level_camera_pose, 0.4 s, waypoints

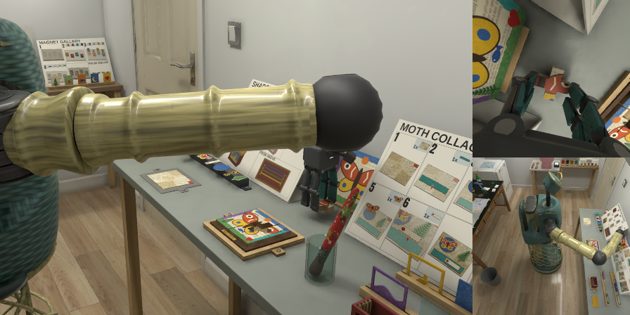R 217 506 1158, 0 100 1, -74 0 -67, 58. Camera 1355, 0 33 95, 100 -1 0
R554627539500600501426500433058

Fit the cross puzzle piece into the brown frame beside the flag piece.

R554624539500600500426500433053
